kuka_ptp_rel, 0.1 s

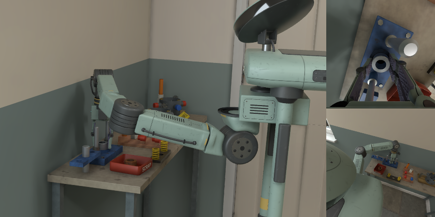R joints -18 102 81 87 78 99 5, 719 -248 57, 0 -1 -100, -97 -25 0, 42. Torso joints 557. Base. Camera 269 1690 600, 11 -97 -20, -99 -12 4

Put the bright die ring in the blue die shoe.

PTP_REL {A1 0.05, A2 0.08, A3 -0.03, A4 -0.12, A5 -0.07, A6 0.10, A7 0.03}
GRIP(32.9)
